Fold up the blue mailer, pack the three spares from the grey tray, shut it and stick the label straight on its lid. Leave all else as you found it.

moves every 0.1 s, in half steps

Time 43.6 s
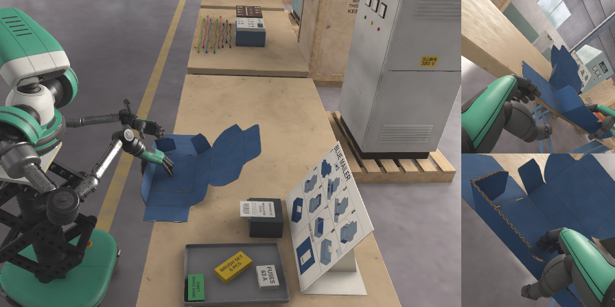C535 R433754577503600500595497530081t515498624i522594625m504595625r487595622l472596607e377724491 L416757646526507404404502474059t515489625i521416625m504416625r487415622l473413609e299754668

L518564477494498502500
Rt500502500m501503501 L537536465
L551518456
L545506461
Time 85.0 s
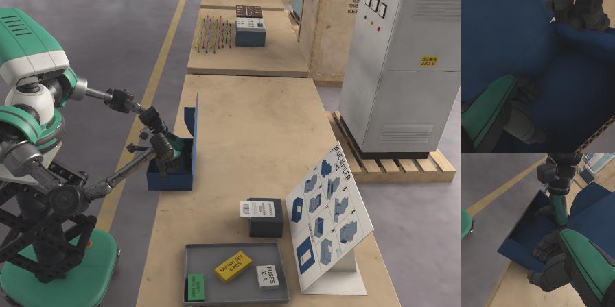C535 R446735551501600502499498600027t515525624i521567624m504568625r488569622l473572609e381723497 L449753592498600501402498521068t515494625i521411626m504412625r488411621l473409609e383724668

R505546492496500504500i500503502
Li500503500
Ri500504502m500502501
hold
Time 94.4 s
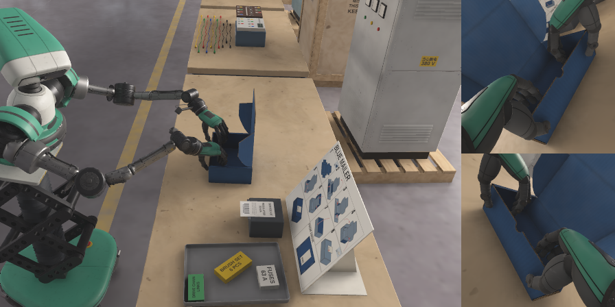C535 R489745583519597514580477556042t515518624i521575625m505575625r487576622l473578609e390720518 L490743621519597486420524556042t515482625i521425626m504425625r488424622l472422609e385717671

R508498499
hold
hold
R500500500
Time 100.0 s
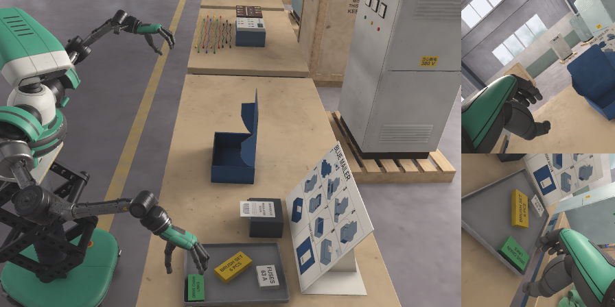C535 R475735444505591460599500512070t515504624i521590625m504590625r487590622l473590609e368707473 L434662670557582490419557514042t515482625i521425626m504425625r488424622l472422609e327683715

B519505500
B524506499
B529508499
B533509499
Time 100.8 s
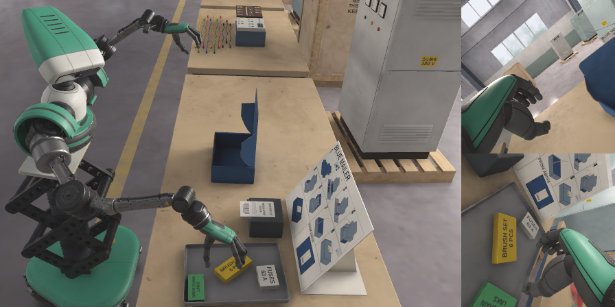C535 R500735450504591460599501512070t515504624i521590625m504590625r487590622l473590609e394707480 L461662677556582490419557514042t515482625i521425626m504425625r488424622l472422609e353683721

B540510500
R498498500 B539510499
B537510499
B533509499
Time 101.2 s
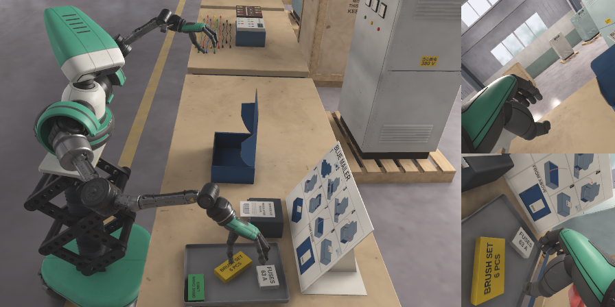C535 R519735455504591460599501511070t515504624i521590625m504590625r487590622l473590609e410707484 L480662681556582490419557514042t515482625i521425626m504425625r488424622l472422609e370683726

B529508500
B525506500
B519505500
B513504499
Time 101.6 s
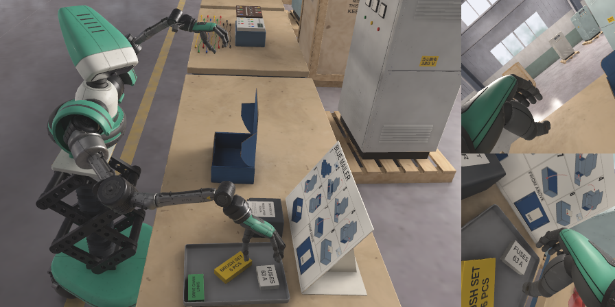C535 R528736457504591460599501511070t515504624i521590625m504590625r487590622l473590609e421707487 L490662684556582490419557514042t515482625i521425626m504425625r488424622l472422609e381683729

B507502500
hold
hold
hold
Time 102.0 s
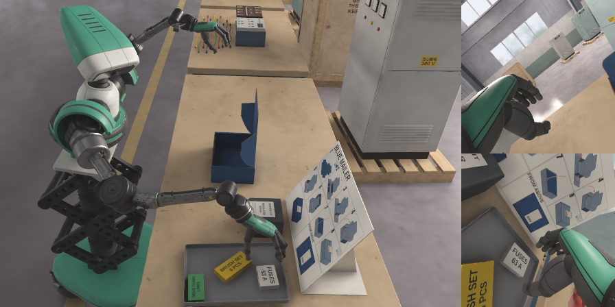C535 R529735457504591460599501511070t515504624i521590625m504590625r487590622l473590609e423707488 L490662684556582490419557514042t515482625i521425626m504425625r488424622l472422609e383683729

hold
hold
R508530495t500498500i500502500m500502500r500502500l500503499
R515558487t500497500
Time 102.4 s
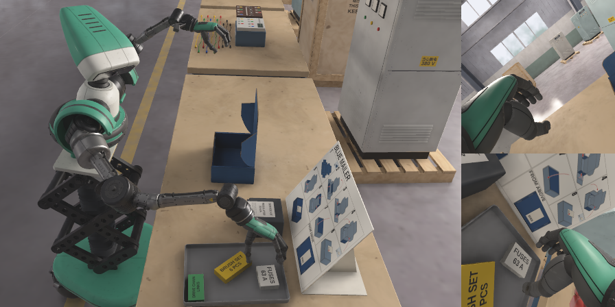C535 R530737457504591460599501511071t515504624i521590625m504590625r487591622l473591609e423707488 L490662684556582490419557514042t515482625i521425626m504425625r488424622l472422609e383683729

R515566489l500503499
R511554493500500498500
R504544496
R500536498
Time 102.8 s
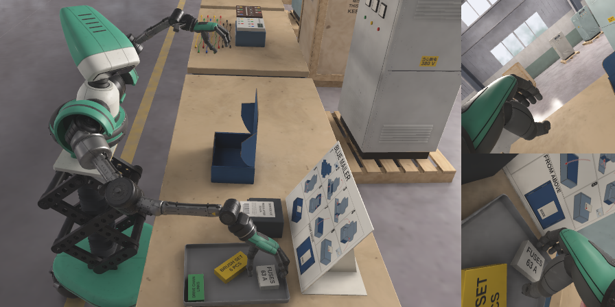C535 R532750455504591460599500511075t515502624i521591625m504592625r487592622l473594608e425711491 L491662684556582490419557514042t515482625i521425626m504425625r488424622l472422609e383683729

R500522500
hold
hold
Rt500502500i500496500m500497500r500498500l500497501
Rt500508500i500491500m500492500r500492500l500492502
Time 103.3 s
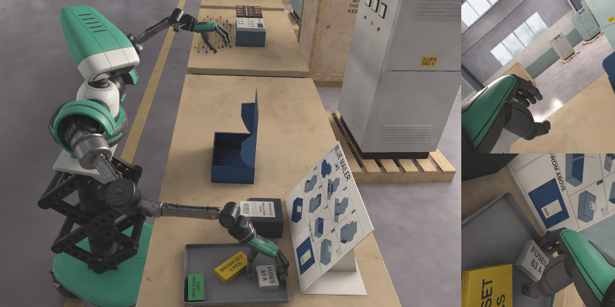C535 R532753455505591460599500511075t515502624i521591625m504592625r487592622l473593608e425712491 L490662684556582490419557514042t515482625i521425626m504425625r488424622l472422609e383683729

Rt500512500i500487500m500488500r500488500l500489501
R500500500t500511500i500488500m500488500r500488500l500488500
Rt500510500i500495500m500495500r500495500l500496500
Rt500498500i499500500m500495500r500495500l500497500
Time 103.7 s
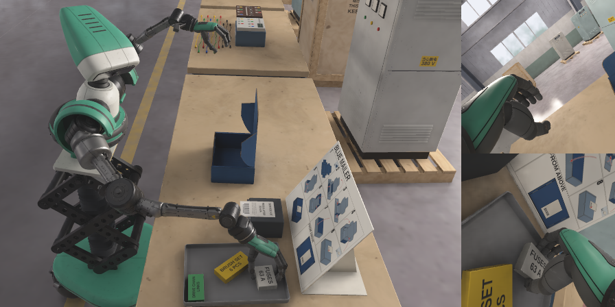C535 R532753455505591460599500511052t515512625i521579625m504580625r487579622l473580609e425712491 L490662684556582490419557514042t515482625i521425626m504425625r488424622l472422609e383683729

Rt500504500i500498500m500500499r500495500l500497500
Rt501509499i500494499m500498499
Rt501515498i500492499m500498499
Ri500493499
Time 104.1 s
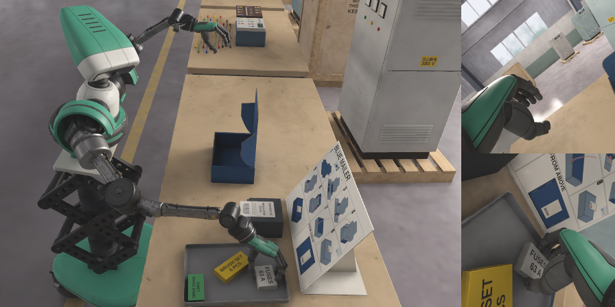C535 R532753455505591460599500511051t515513624i521578625m504580625r487575622l473577609e425712491 L490662684556582490419557514042t515482625i521425626m504425625r488424622l472422609e383683729

Rt501514498i500491499m500494499r500498500l499497500
Rr500497500
Rr500497499
Rt500514498l500499500
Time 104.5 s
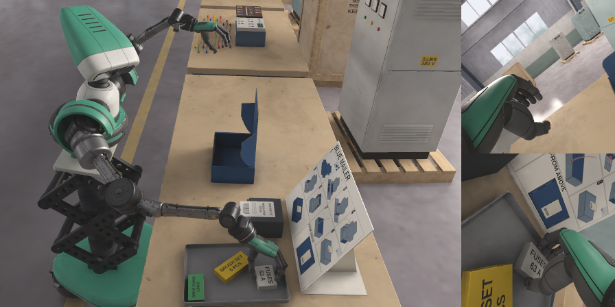C535 R532753455505591460599500511050t516513624i521578625m504579625r487573622l472574609e425712491 L490662684556582490419557514042t515482625i521425626m504425625r488424622l472422609e383683729

hold
hold
R498498500
hold
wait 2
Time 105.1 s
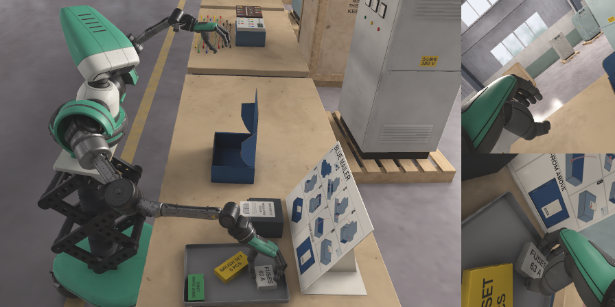C535 R532753455505591460599500511050t516514624i521578625m504579625r487572621l472574609e425712491 L490662684556582490419557514042t515482625i521425626m504425625r488424622l472422609e383683729

R500476500
R498450500
R498438500
R494436504500498500500
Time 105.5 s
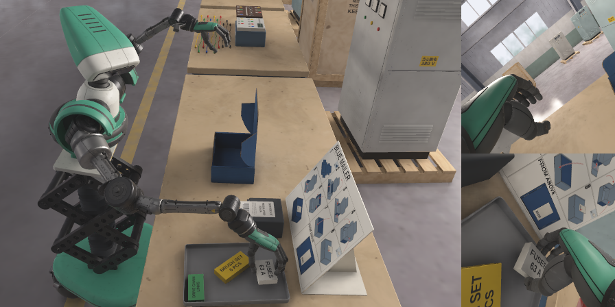C535 R532745455505591460599500512050t516514624i521578625m504579625r487572621l472574609e425710490 L490662684556582490419557514042t515482625i521425626m504425625r488424622l472422609e383683729

R466428522500486500500
R435418543500474500500
R423428567500470500500
R429448587500468502500e423474456
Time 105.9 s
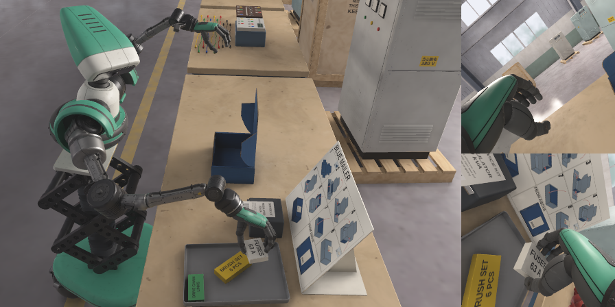C535 R521729463511591460597499526050t516514624i521578625m504579625r487572621l472574609e413707481 L491662684556582490419557514042t515482625i521425626m504425625r488424622l472422609e383683729

R442476608500468502500
R451494621502468502500
R457502627502468502500
R456502629502468502500
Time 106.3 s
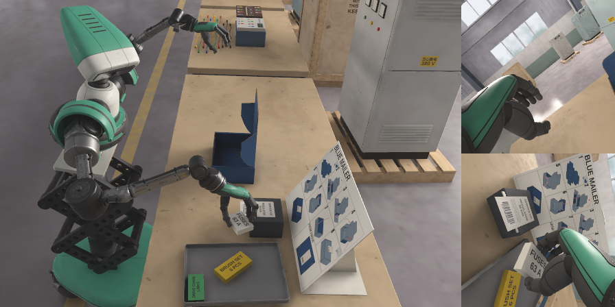C535 R511726487520591463588500548050t516514624i521578625m504579625r487572621l472574609e401702476 L491662684556582490419557514042t515482625i521425626m504425625r488424622l472422609e383683729

R454502629502468502500
R455502627502466502500
R455500627502466502500
R457502627502468502500
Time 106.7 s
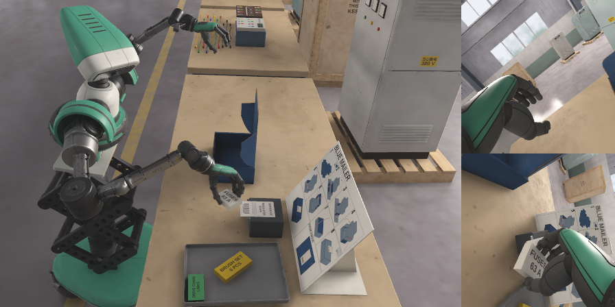C535 R503726511527591468576500565050t516514624i521578625m504579625r487572621l472574609e399701475 L490662684556582490419557514042t515482625i521425626m504425625r488424622l472422609e383683729

R457502627502468502500
R457502625502468500500
R457500625502468500500
R457500625502468500500e546530525
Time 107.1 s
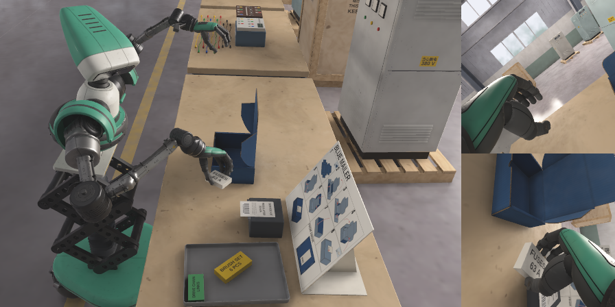C535 R493726541534591477557500582050t515514624i522578625m504579625r487572621l472574609e405707478 L490662684556582490419557514042t515482625i521425626m504425625r488424622l472422609e383683729

R459498625502468500500
R459500621502470500500
R467500616500470502500
R484500605500470500500
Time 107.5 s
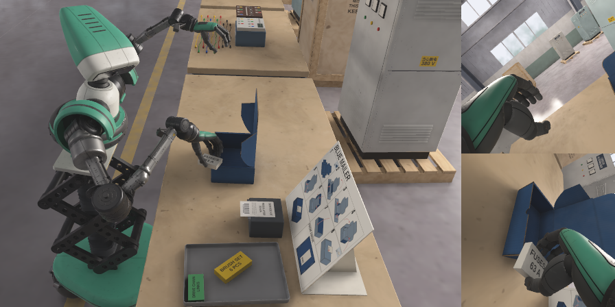C535 R485726564538591484539500592050t515514624i522578625m504579625r487572621l472574609e418714487 L490662684556582490419557514042t515482625i521425626m504425625r488424622l472422609e383683729

R510502589502470500500
R535504571502472500500
R562506553502474500500
R583508538500476500500
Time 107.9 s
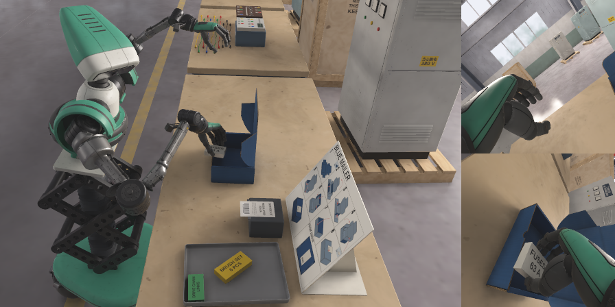C535 R491727584540591493516500599050t515514624i522578625m504579625r487572621l472574609e430718499 L490662684556582490419557514042t515482625i521425626m504425625r488424622l472422609e383683729

R592508531500476500500
R588512529502478500500
R557534516502486498500
R522558504
